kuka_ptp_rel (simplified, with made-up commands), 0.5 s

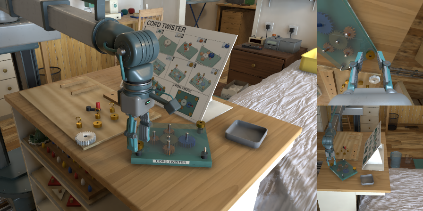R joints 1 85 215 215 0 -85 167, 936 -21 63, 0 0 -100, 21 -98 0, 38. Torso joints 675. Base. Camera 1342 -390 430, -61 66 -44, 73 69 2

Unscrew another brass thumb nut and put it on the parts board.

PTP_REL {A1 -0.12, A2 -0.13, A3 -0.1, A4 -0.1, A5 -0.46, A6 0.32, A7 0.16}
GRIP(0.2)
